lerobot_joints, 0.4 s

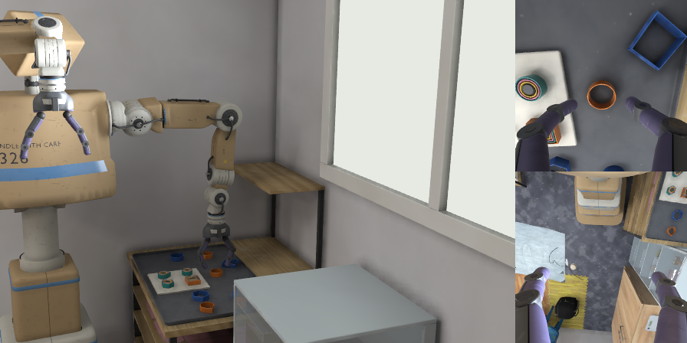R joints 145 -16 -98 72 -84 57 87, 283 25 513, 0 0 -100, 0 100 0, 126, tips 0 -74 146, 0 74 147. L joints -13 95 -81 106 5 -11 -6, 13 552 45, 0 0 -100, 10 99 0, 60, tips 0 39 146, 0 -38 147. Torso joints 591. Base. Camera 1780 -155 781, -88 43 -21, 43 90 1
{"right_j1.pos": 145.1, "right_j2.pos": -16.3, "right_j3.pos": -98.2, "right_j4.pos": 72.1, "right_j5.pos": -84.3, "right_j6.pos": 57.3, "right_j7.pos": 87.4, "right_grip.pos": 100, "right_thumb_x.pos": 0.0, "right_thumb_y.pos": -74.4, "right_thumb_z.pos": 146.1, "right_index_x.pos": 0.0, "right_index_y.pos": 73.6, "right_index_z.pos": 146.7, "left_j1.pos": -13.1, "left_j2.pos": 95.0, "left_j3.pos": -80.7, "left_j4.pos": 105.8, "left_j5.pos": 4.6, "left_j6.pos": -10.7, "left_j7.pos": -6.0, "left_grip.pos": 48, "left_thumb_x.pos": 0.0, "left_thumb_y.pos": 38.6, "left_thumb_z.pos": 146.1, "left_index_x.pos": 0.0, "left_index_y.pos": -38.2, "left_index_z.pos": 146.7, "t1.pos": 590.9, "forward.pos": 0.0, "left.pos": 0.0, "turn_left.pos": 0.0}

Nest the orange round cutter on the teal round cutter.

{"right_j1.pos": 145.2, "right_j2.pos": -16.3, "right_j3.pos": -98.2, "right_j4.pos": 72.1, "right_j5.pos": -84.3, "right_j6.pos": 57.3, "right_j7.pos": 87.4, "right_grip.pos": 100, "right_thumb_x.pos": 0.0, "right_thumb_y.pos": -74.4, "right_thumb_z.pos": 146.1, "right_index_x.pos": 0.0, "right_index_y.pos": 73.6, "right_index_z.pos": 146.8, "left_j1.pos": -13.0, "left_j2.pos": 94.2, "left_j3.pos": -80.6, "left_j4.pos": 105.0, "left_j5.pos": 4.4, "left_j6.pos": -11.0, "left_j7.pos": -6.0, "left_grip.pos": 47, "left_thumb_x.pos": 0.0, "left_thumb_y.pos": 36.1, "left_thumb_z.pos": 146.1, "left_index_x.pos": 0.0, "left_index_y.pos": -35.8, "left_index_z.pos": 146.7, "t1.pos": 591.0, "forward.pos": 0.0, "left.pos": 0.2, "turn_left.pos": 0.0}
